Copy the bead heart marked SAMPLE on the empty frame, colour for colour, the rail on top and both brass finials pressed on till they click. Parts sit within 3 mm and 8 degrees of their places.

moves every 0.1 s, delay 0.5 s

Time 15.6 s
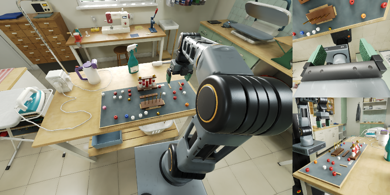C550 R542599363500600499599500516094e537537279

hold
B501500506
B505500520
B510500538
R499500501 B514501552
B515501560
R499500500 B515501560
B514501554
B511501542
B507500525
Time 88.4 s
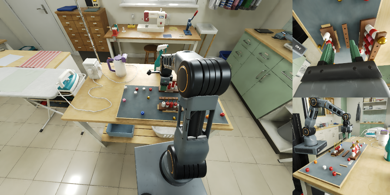C550 R526632383500600499506501600044e534545304

R471534524
R480529516
R489520509
R495512504
R499507502
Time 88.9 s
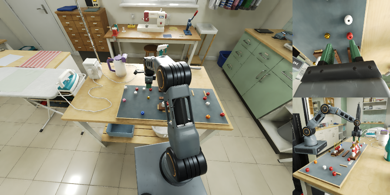C550 R502648402501600499506501600044e523561325

hold
R500501500
hold
R500500500
hold
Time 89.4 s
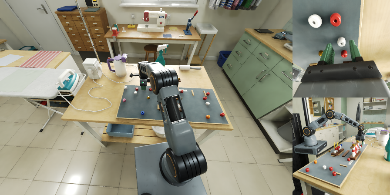C550 R495659408500600499506501600044e517574334

hold
R500509500
R500516500
R500515500
R500510500
R500505500
R500502500
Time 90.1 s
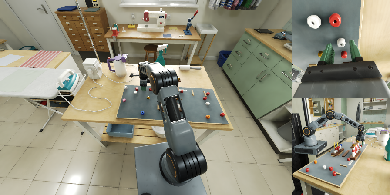C550 R495660408500600499506501600044e517574334

hold
hold
R500500500500500500460
R500499500500500500460
R500499500500500500460
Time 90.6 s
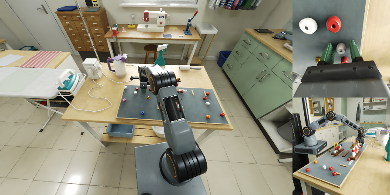C550 R495666408500600499506501600044e517577336

hold
R500500500500500500460
hold
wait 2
R501497500
R501481500
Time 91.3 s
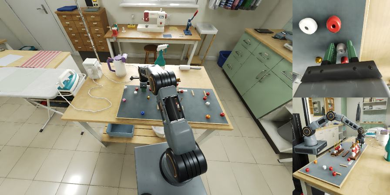C550 R494666408500600499506501600027e517577336

R503464498
R512455490
R524455482
R535462474
R542470470
R545476467
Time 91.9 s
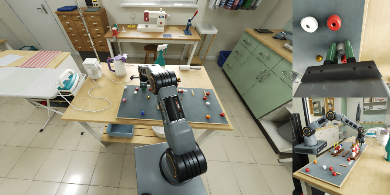C550 R495661408500600499506501600023e518573333

R547481465
R548485465
R548487465
R549490464
R549492464
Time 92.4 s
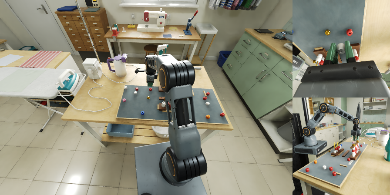C550 R509641398500600500506500600023e526557321

R548494465
R544496468
R535499475
R525502482
R515503490
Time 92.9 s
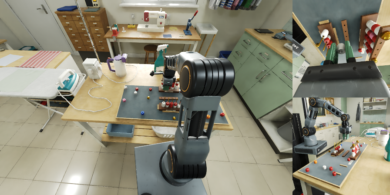C550 R538632377499600500506500600023e538542298

R508502495
R503502498
hold
hold
hold
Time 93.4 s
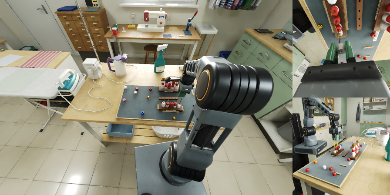C550 R557630363499600499506501600023e541540290

R500504500
R500508500
R500511500
R500513500
R500523500
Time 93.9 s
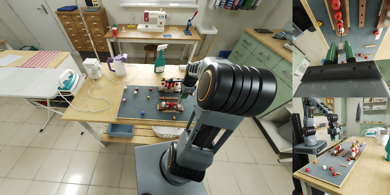C550 R559631362500600499506501600023e541539289

R500532500
R500531501
R500524500
R500513500
hold
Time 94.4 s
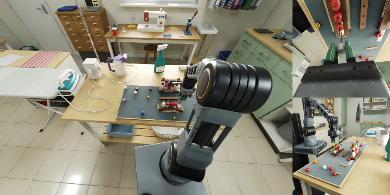C550 R559637362500600499506501600023e542540292

hold
hold
R500500500500500500521
hold
hold
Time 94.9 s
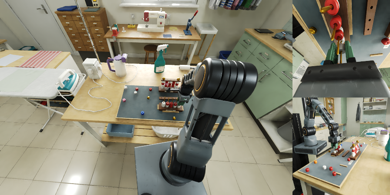C550 R559650362500600499506501600023e544543300

hold
hold
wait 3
R500490500
R499471501
R492457507500502500500
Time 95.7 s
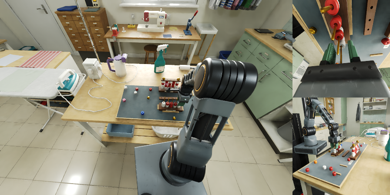C550 R559650362500600499506501600040e544543300

R483453516500504500500
R473461526500506500500
R463475534500507500500
R457491540500507500500
R455504541500507500500
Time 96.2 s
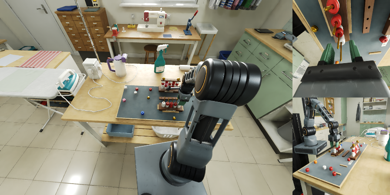C550 R558641363500600499506501600044e542541294

R456514540500507501500
R458521540500507501500
R460528538500507500500
R461534536500507500500
R465539532501507501500
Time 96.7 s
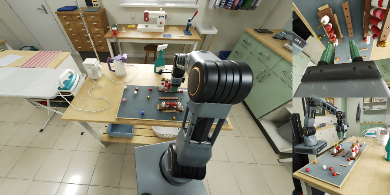C550 R540627380501600500518500598044e537544303

R471543527501506501500
R479541520501505500500
R487534512
R494524506
R498514502
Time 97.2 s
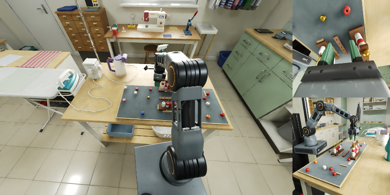C550 R519639398501600498530501595044e530556321

R499507500
R500503500
hold
hold
hold
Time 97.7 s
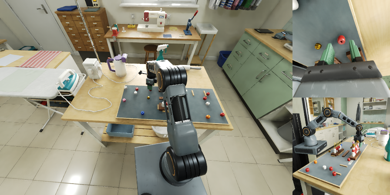C550 R509658407501600499537501593044e524570333

R500509500
R500516500
R500516500
R500511500
R500505500
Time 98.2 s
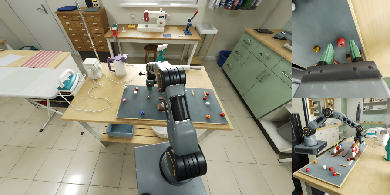C550 R509660407501600499537500593044e524570333

hold
hold
R500500500500500501460
R500500500500500500460
R500500500500500500460
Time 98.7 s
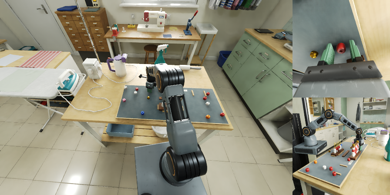C550 R509666407501600499537500593044e524573335

hold
R500500500500500500460
hold
hold
hold
R500497499
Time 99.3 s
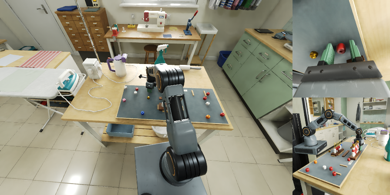C550 R509666407500600499537500593040e524573335

R501481498
R503464495500499500500
R508455484500495500500
R513455473499491500500
R518459463499490500500
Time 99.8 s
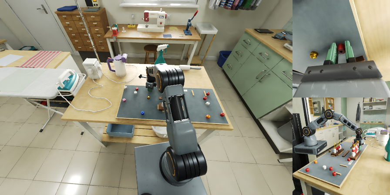C550 R509666407500600499537500593022e524573335

R521466458500490500500
R523472454500489500500
R524476452499489500500
R524482452499491499500
R522487455499492499500
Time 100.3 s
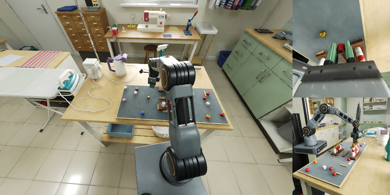C550 R513646399500600500528500596022e527560325

R517493465
R512498476
R508501486
R504501493
R501501498
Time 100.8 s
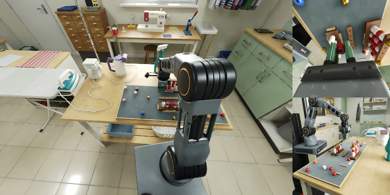C550 R526632373500600500509500600022e533543300

R500501500
R500501500500499500500
hold
hold
R501504500
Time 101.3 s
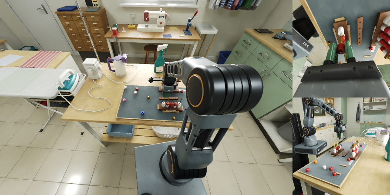C550 R531631364500600499507501600022e535539289

R501508500
R500510500
R500513500
R500523500
R500532500
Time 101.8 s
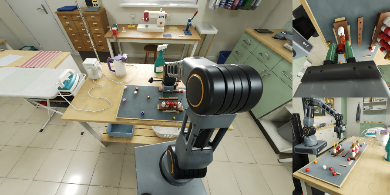C550 R531631364500600500506500600022e535539289

R500531500
R500524500
R500513499
hold
hold
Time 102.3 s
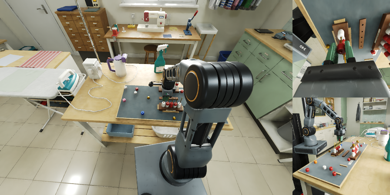C550 R531641363500600499506501600022e535540293

hold
R500500501500500500522
hold
hold
hold
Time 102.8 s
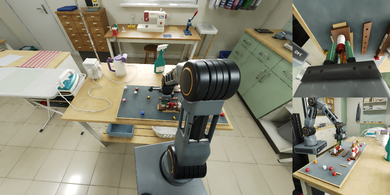C550 R531650363500600499506500600022e535543300

hold
hold
R499498500
R493485501
R482474503
R464478507
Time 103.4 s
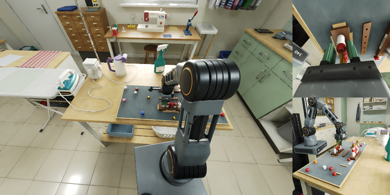C550 R531650363500600499506500600040e535543300

R449488511
R442499513
R440507512
R441513512
R441516512
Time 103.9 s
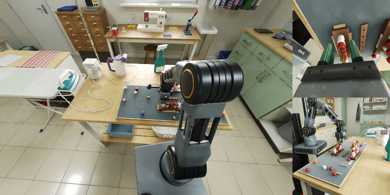C550 R527643364500600500506500600044e534542297

R442518512
R442520512
R445522511500500501500
R449523510
R460520508
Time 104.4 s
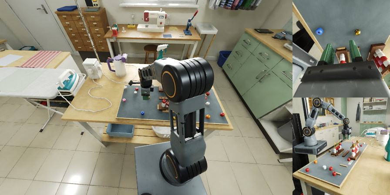C550 R496643370501600499506500600044e523546304

R473516506
R485510504
R493506502
R497504501
hold
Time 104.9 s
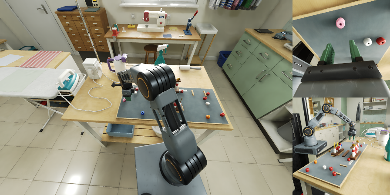C550 R465654376501600499506501600044e506560316

hold
hold
R500508500
R500516500
R500516500
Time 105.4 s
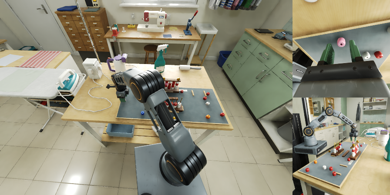C550 R457660378501600499506501600044e501566319

R500510500
R500505500
R500501500
hold
hold
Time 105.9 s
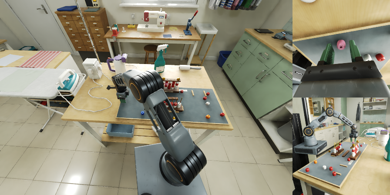C550 R457663378500600499506501600044e500567320

R500500500500500500460
R500500500500500500460
R500500500500500500460
R500500500500500500461
hold
hold
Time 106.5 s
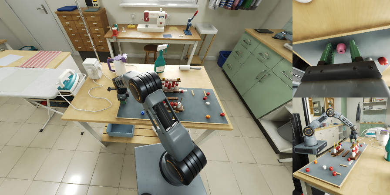C550 R457666378500600499506500600044e499569321

R501497500
R505485499
R512472498
R528467495
R543467492
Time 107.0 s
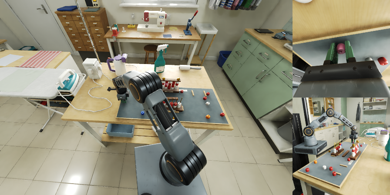C550 R457666378500600500506500600022e499569321

R551469490
R553472489
R555475489
R556477490
R556479490
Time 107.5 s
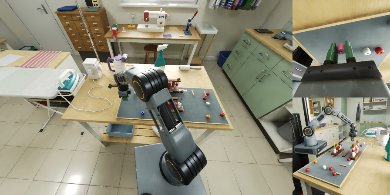C550 R463656377500600500506500600022e505561317

R557481489
R558482489
R558484489
R557488489
R553493490
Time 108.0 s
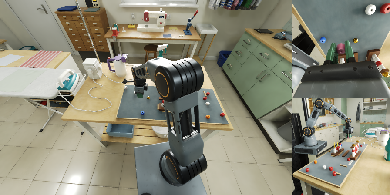C550 R492641371500600500506500600022e522546304

R542499492
R529505495
R515507498
R506506499
hold
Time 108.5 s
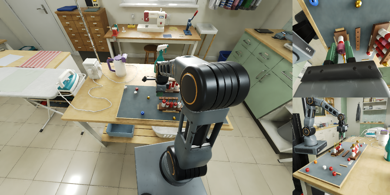C550 R527631365499600500506500600022e535539290

R501502500
hold
R500500500
hold
hold
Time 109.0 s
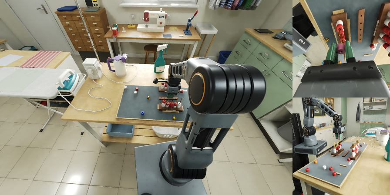C550 R538633363500600499506501600022e537539289

R499504500
R499509500
R500511501
R500512501
R500520500
R500528500
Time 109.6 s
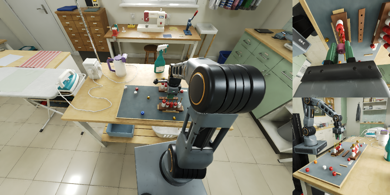C550 R538633363500600499506501600022e537539290

R500526500
R500520500
R500511500
hold
hold
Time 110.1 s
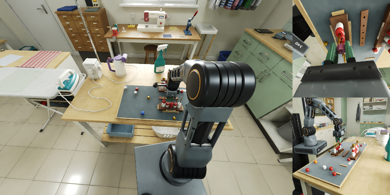C550 R538642363500600499506501600022e537541294

hold
R500500500500500500522
hold
hold
hold
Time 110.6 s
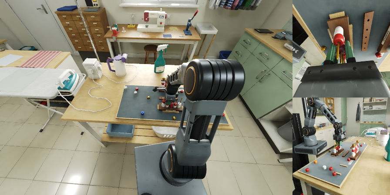C550 R538650363500600499506501600022e537543300

hold
hold
R503490499
R508472499
R520462496
R537464493
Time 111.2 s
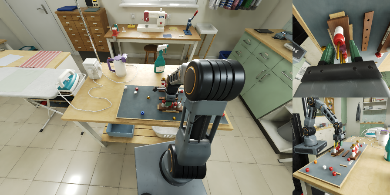C550 R538650363500600499506501600044e537543299

R551474492
R558486491
R561496490
R562504489
R562509490
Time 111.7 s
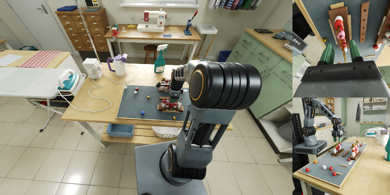C550 R544637362500600500506500600044e538540293

R561513490
R560516490
R560519490
R559522490
R558524490
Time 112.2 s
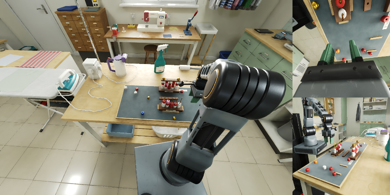C550 R577633357499600500506501600044e545540289

R556526490
R553529491
R544529492
R531526494
R518519497
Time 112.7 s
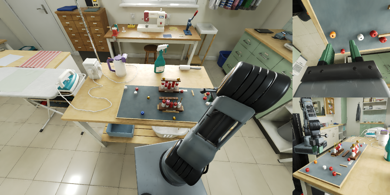C550 R610643352499600500506501600044e560546297

R508512499
R503507500
R501503500
hold
R500501500
